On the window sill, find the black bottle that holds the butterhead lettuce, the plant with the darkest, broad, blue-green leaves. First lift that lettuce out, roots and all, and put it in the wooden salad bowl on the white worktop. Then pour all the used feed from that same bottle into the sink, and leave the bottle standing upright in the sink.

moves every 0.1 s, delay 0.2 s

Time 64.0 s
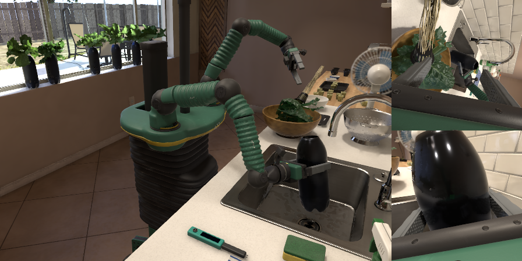C523 R614642491590503543542474413102e526575497 L631586611511552415483417447096e555530635

R505508513512493506500
R503511511509494505500
R501513506505497503500
R499514502
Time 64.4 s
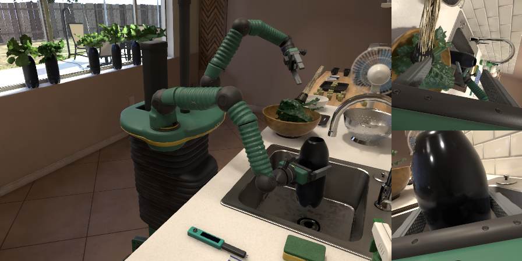C523 R617646497584502554554496416102e528582497 L631586611511552415483417447096e555530635

R498509500
hold
hold
hold
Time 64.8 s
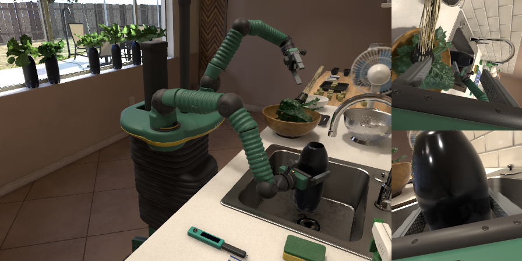C523 R617652498583502555555499417102e529588496 L631586611511552415483417447096e555530635

R499498500501500500500
hold
hold
hold
